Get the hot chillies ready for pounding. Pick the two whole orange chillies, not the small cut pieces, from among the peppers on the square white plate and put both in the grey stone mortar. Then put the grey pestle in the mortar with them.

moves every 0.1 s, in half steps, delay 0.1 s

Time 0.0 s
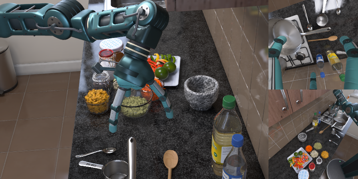C535 R492673472500600500568500573148t500416653i573542653m427542653e448629517

hold
R506508502497496500500t500506500i495497500m505497500e507518503
R516520503494490501500t500512500i490494500m510494500e508540509
R528534510490482500500t500511500i490494500m510494500
R533544519486476499500t500509500i491495500m509495500
R532552531483472499500t500506500i491495500m509495500
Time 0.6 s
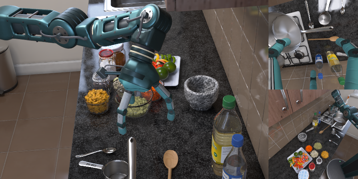C535 R496680474501600493560505580126t500428653i562536653m438536653e451643521

R520550545482470501500t500505500i491495500m509495500
R509548559480470499500t500505500i491495500m509495500
R502546571480470499500t500507500i491495500m509495500
R491542591479466501500t500508500i491495500m510495500
R482536611480462502500t500508500i490494500m510494500
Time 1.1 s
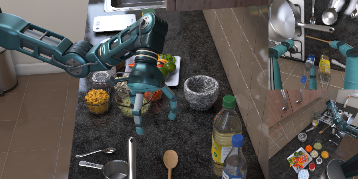C535 R499691487504598478538519591102t500437653i550529653m450529653e451669532

R478526623483462502500t500508500i490494500m510494500
R481516626487462503500t500508500i490494500m510494500
R489508625489462504500t500508500i490494500m510494500
R498502624493462505500t500508500i489494500m511494500
R511496624497462507500t500511500i490494500m510494500
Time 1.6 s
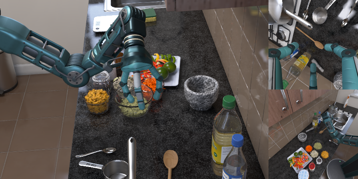C535 R495696522512594468501532595069t500450653i534520653m466519653e442695558

R519492623499462507500t500512500i495497500m505497500
R525490623499462507500t500512500i496498500m504498500
R527490622501462508500t500503499i497498499m503498499
R530488622501462511500t500507498i489493496m511494496
R529488621503462513500t500504500i499500500m501500500
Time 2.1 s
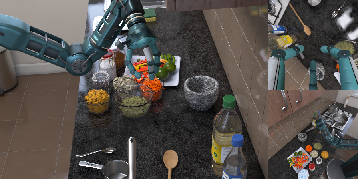C535 R501695551515594471470532590049t500463652i527515652m473515652e442694572

R526488621504462514500
R522490623503462515500i504502501m496502501
R517490622503460515500t500502500i502501500m497501500
R513492624503460515500i501501500
R505494625503460518500
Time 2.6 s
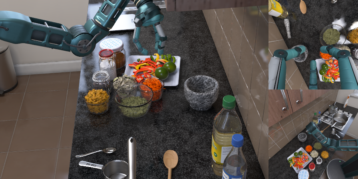C535 R507692583511597478437524574045t500468653i526515652m474515652e443684588

R498496624504460521500
R492498622505460522500
R485500614505460522500
R479502599505464519500
R479504581503470518500
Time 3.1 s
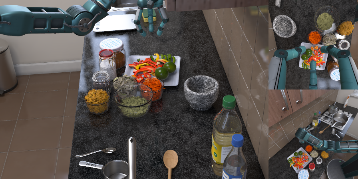C535 R504692617498598482410506544045t500469652i526515652m473515652e442670604

R482504560503476513500
R485504541502482510500
R491504524502490507500
R496500512502496504500
hold
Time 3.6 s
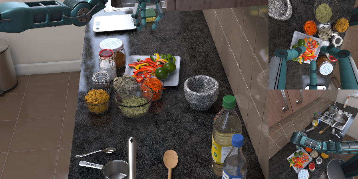C535 R501692627492598483405497531045t500469652i526515652m473515652e441665608

hold
hold
R500506500e500508500
R500514500e500516500
R500526500e500528500
R500536500e500538500
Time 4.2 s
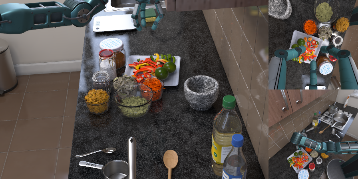C535 R501694627492598483405497531045t500469652i526515652m473515652e441667608

R500548500e500548500
R500556500e498554499
R500560500e497556497
R500554500e498552499
R500546500e500546500
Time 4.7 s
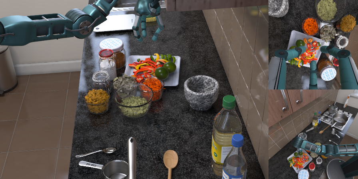C535 R501707627492598483405497531045t500469652i526515652m473515652e441680608

R500542500e500544500
R500542500e500546500
R500546500e500548500
R500546500e500546500
R500546500e500546500
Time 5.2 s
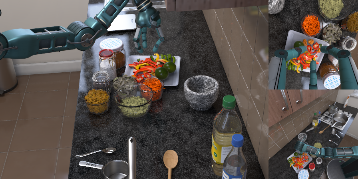C535 R501719627492598483405497531045t500469652i526515652m473515652e441692608

R500544500e500546500
R500548500e500548500
R500546500e500548500
R500542500e500546500
R500534500e502540501
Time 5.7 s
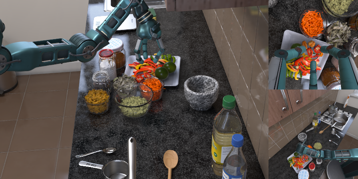C535 R501732627492598483405497531045t500469652i526515652m473515652e441706608

R500524500e500528500
hold
hold
hold
hold
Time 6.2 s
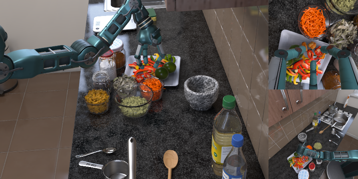C535 R501736627492598483405497531045t500469652i526515652m473515652e441709608

R500502500
R500504500t500501500i499500500m501499500
R497518497t500503499i496498499m503498499
R497538495499502502500t500501500i499500500m501500500
R495552493499504504500
R495554493499504504500
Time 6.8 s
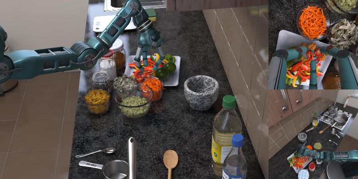C535 R500740627491598483405497532041t500471652i525514652m475515652e441712607

R495546493
R497534495499502502500
R497526495
R495524496
R497524497
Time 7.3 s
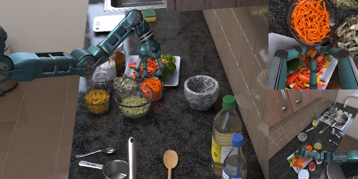C535 R499751625488598482406495534043t500470652i525515652m474515652e439718606

R500520497
R500514497
hold
hold
Rt500498501
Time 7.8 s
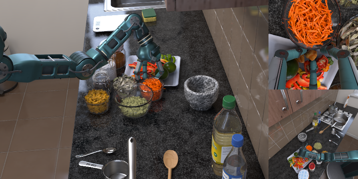C535 R499754625490598482406496534042t500472652i525515652m474515652e438721605

Rt500502501i496498500m503498500
Rt500503501
hold
Rt500503500i496498500m503498500
Rt500503501i496498501m503498501
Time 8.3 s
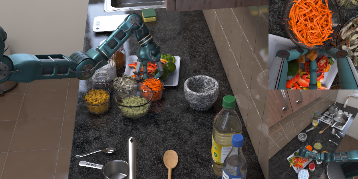C535 R499754624490598482406497534035t500475652i522513652m477513652e438721605

Rt500503501i496498500m503498500
Rt500503500i496498500m504498500
Rt500498500i496498500m501500500
Ri496498500
hold
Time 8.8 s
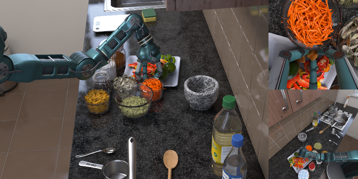C535 R499754625489598482406496534027t500478652i517510652m479512653e438721605

Rt500503500i498499499m505497498
Rt500506498i496498497m509495496
Ri496498498
Rm507496497
Rt500504499
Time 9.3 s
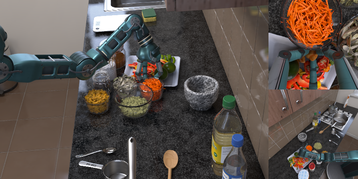C535 R499754625489598482406495534025t500478651i515509651m481511652e438721605

hold
hold
R498494499
R500482500
R506462502i497498499m505496499
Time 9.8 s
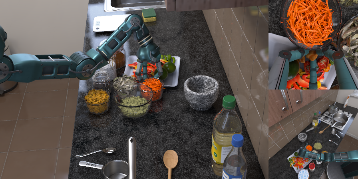C535 R499754625489598482406495534025t500478652i515509651m481511652e438721605

R510446503501500498500t500503499i498498499m503497499
R520430491505496494500i498498499m504497499
R534422474508492491500i498498499m504496498
R549420458510492488500i498498499m504496498
R561428446511490486500i498498499m504496498
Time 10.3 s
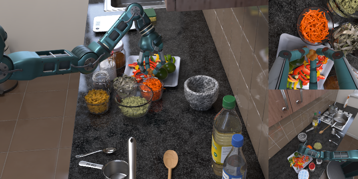C535 R503740623493599485405498531025t500478652i515509652m480511653e442713605

R573452438513490484500i498498499m504496498
R585474435513490484500i498498499m504496498
R590494436511490486500t500504499i498497499m504496498
R591502435513490484500i498497499m504496498
R591508435513490484500i497497498m504495497
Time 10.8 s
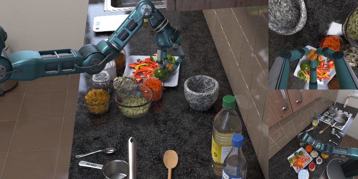C535 R523728608506600495403507523025t500478652i515509652m480511653e451707592

R591506435513490484500t500505498i496496498m505495497
R585506440511490486500i496496498m505495498
R574506447508492486500i497496498m505495498
R553504463506494489500i497496498m505495498
R532502479i497496498m505494497
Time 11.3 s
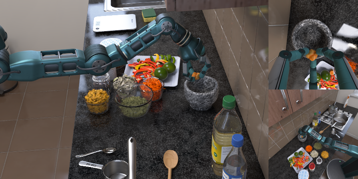C535 R546730592518598506403517516025t500478652i515509652m480511652e457698578

R515502494503498497500i498497499m504495498
Rt500504498i499498499m503496498
Ri499498499m503496498
R499500502i499498499m503496498
Ri499498499m503496499
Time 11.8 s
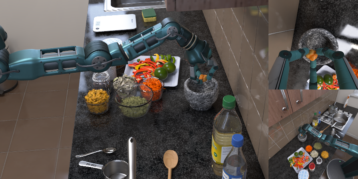C535 R550730589520598508403519514025t500478652i516509652m480511652e458694575

Ri499498499m503496499
R499502502i499497499m503496499
R502516501503500500500i499498499m504496498
R503530503504498501500i499498499m504495498
R503540503506496502500i499498499m504495498
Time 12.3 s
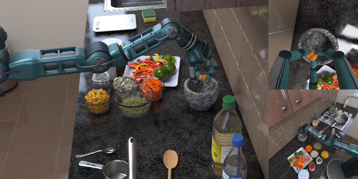C535 R550732589520597509403519514025t500478652i516509651m480512652e458696575

R503538503506496502500i499498500m503496499
R503536503507498501500i499498500m503496499
R503528503506498499500i499497499m504496498
R500518500i499497499m504495498
R499510502502500501500i498497499m504495498
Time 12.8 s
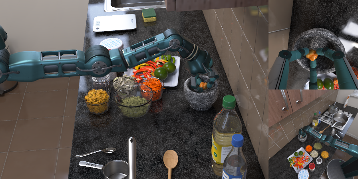C535 R551740590519597515402518513025t500478652i516509652m480511653e458697573

Rt500505498i497496498m504495498
Ri497496498m505494497
Rt500504498i498497498m503496498
Rt500501500i499499500m501499500
R500500503t500499500i501500500m499500500
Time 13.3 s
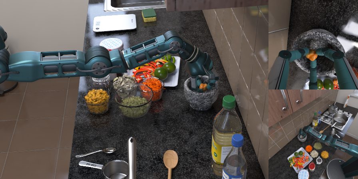C535 R551741590519597516402517513024t500478652i515509651m481511652e458698573

Rt500499500i502501500m498501500
R500498503t500498500i502501500m498501500
Rt500498499i503502500m497502500
R500494503t500495500i508505501m493504501
R497478500t500488500i516509501m486508501
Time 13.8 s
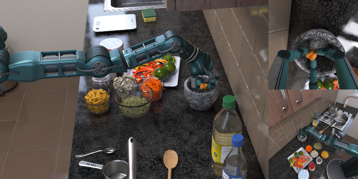C535 R551741590519597515402517513028t500475652i516509651m481511652e458697573

R492460501499500502500t500485500i521512500m481511500
R480452509497504503500t500491500i517510500
R467452522496508505500t500497500m495503500
R448470543495512506500i501500500m501499500
R432486559492516509500i496498500
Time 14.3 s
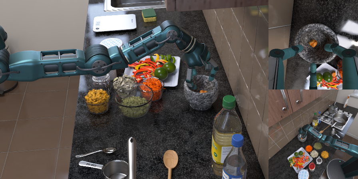C535 R547732592517597514402515515066t500461652i537521652m464521652e458698575

R424500569493520512500
R422500571492520514500
R422502568492520514500
R422502568492520514500
R424510569492520514500
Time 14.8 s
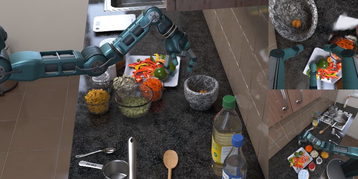C535 R526730610509599505406507532061t500462652i534519652m466520652e450707593

R428518568493520512500
R433524561493518512500
R440526552494516511500
R457522537495512509500
R473516524496508505500
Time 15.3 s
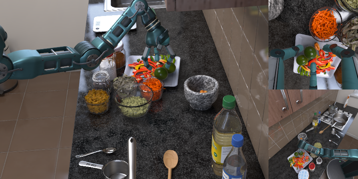C535 R509735625500600498411501546061t500462652i534519652m466520652e444709603

R488506511
R496502502499500502500
hold
R500500500
R500502500
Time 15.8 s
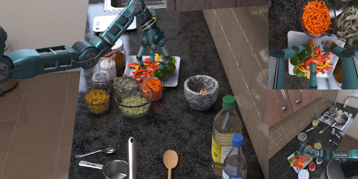C535 R506737628497600496413500549061t500462652i534519652m466520652e443709606

R500520500
R498540499
R498554499
R498554499
R498544499
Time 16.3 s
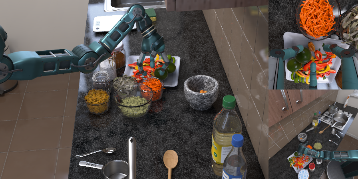C535 R506745628497600496413499549061t500462652i534519652m466520652e442713605

R498532499
R500524500
R500524500
R498524499
R498522499
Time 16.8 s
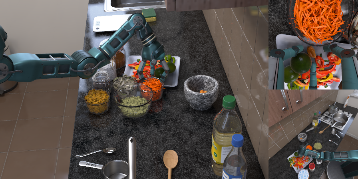C535 R505754628497600496413499549061t500462652i534519652m466520652e440719604

hold
Ri501500501
R501504498i502501502
hold
Ri503502502
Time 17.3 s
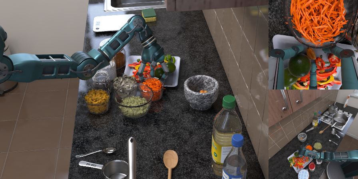C535 R505755628497600496413499549059t500462652i531518652m466519652e440720604

Rt500502500i500500501m502499500
Rt500504500i497498500m504498500
Rt500504500
Rt500504500i497498500m504498500
Rt500504500i497498500m504498500
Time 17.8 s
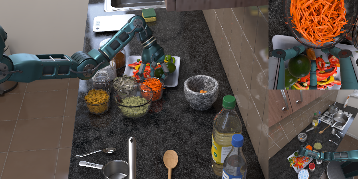C535 R505755628497600496413499549052t500465652i528516652m469518652e440720604

Rt500504500m504498500
Rt500504500i497498500m504498500
Rt500504500i497498500m504498500
Rt500504500m504498500
Rt500504500i497498500m504498500
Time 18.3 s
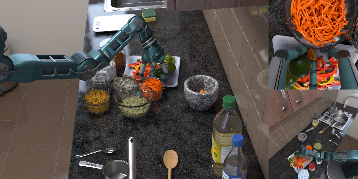C535 R505756627497600497413499549040t500472652i524514652m475514652e440720604

Rt500504501i497498501
Rt500504501m503498501
Rt500504500i497498500m503498500
Rt500506500i495497500m504498501
Rt500506500m504497500
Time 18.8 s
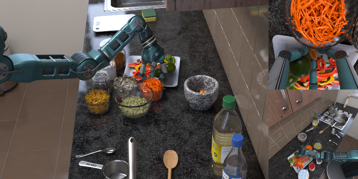C535 R505755627497600497413499549031t500477653i520512653m479512652e440720604

Rt500505500i496498500m504497500
Rt500506500i495497500m505497500
Rt500501499i500500499m506497499
Rt500505498i496498498m505497498
Rt500509497i491495496m510494496
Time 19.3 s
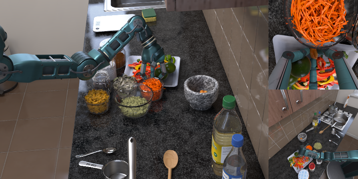C535 R505755628498600497413500549024t500481654i518510653m481511654e440720604

Rt500509497i490494496m509495496
hold
hold
R497494497
R495482496
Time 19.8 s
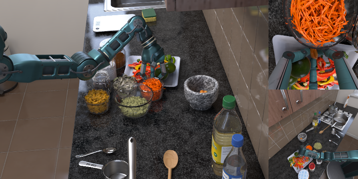C535 R505755627497600497413499549021t500483653i517510653m482510653e440720604

R495466496t500506497i492495497m507496497
R498452499i493496497m506497497
R500442500t500505498
R503438497
R512434492501496498500
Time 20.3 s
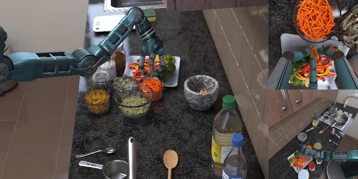C535 R505745627498600497413500549021t500483653i517510653m483510652e441717604

R525432482503490497500
R545434467503484493500
R560444451503482490500
R573468438503480490500
R579492430505480491500
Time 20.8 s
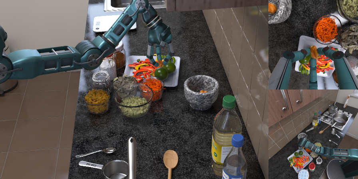C535 R517728617504600499407504537021t500483653i517510653m483510652e448706598

R581504429506482489500
R581506429504482488500t500506497i492495496m506496497
R579506430504482488500t500507497i491495496m507496497
R578504432504482488500
R573504435503482490500
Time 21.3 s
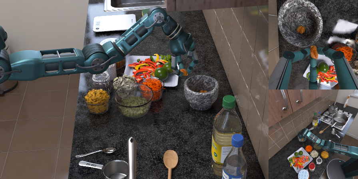C535 R536729600512599504403511523021t500484653i517510653m483510652e454702586

R562504445502484491500
R543502463503490493500
R525502479502494494500
R512502492m506496497
Rt500505498i493496497m505497498
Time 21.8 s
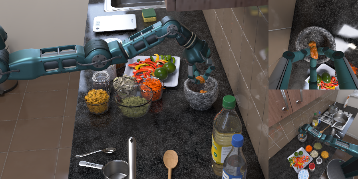C535 R548730589517598507402516513021t500484653i517510653m483510652e458692576

hold
hold
R500516503
R502532501
R502544501
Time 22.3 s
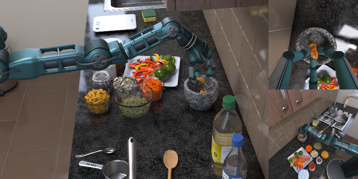C535 R549733590517598507402516513021t500483653i517510653m483510653e458693576

R504542501
R503538503
R502530501
R502518501
hold
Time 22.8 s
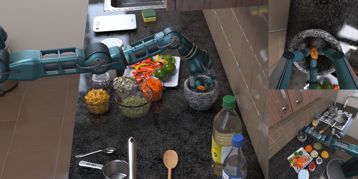C535 R550741590517598507402516513021t500483653i517510653m483510652e458695576

Rt500506497i492495496m506496497
Rt500507497i491495496
Rt500506498i493496497m505497498
R499504502t500502499i498499499m502499499
R499502502t500499500i501500500m499500500
R499498502t500498500i501501500m499501500
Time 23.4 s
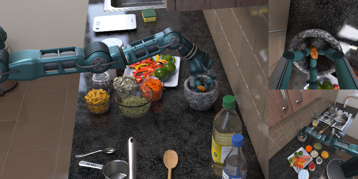C535 R550741590517598507402516513021t500483653i517510653m483510653e458695576

R499496502t500498500i502501500m497501500
R500492500t500498500i503502500m496502501
R500486500t500494499i506503499m492504500
R498472499t500490499i510506499m487507500
R495460493i506504500m487508500
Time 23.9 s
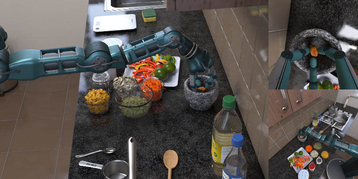C535 R549739590517598507402516513030t500477653i521512653m480511652e458694576

R494456475498504499500t500495500i503502500m493504500
R495460452498506496500m501500500
R496476425495510493500
R499496409493512492500
R501512406493512492500
